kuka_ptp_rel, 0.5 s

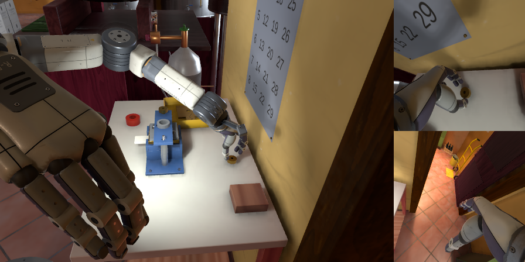R joints 97 13 -57 79 55 -106 52, 624 -35 399, 0 0 -100, 100 0 0, 96, tips 15 -12 123, 21 106 124, 4 106 125, -13 107 122, -28 104 102. L joints 86 55 -107 66 57 -66 90, 640 541 40, 0 0 -100, -44 -90 0, 40, tips 15 -19 124, 24 -74 126, 6 -75 125, -10 -40 66, -22 -39 59. Torso joints 640. Base. Camera 785 -161 598, -30 77 -56, 92 38 3

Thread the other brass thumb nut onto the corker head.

L: PTP_REL {A1 -1.67, A2 -0.79, A3 0.07, A4 -1.17, A5 -0.43, A6 1.31, A7 0.78}
L: GRIP(40.6)
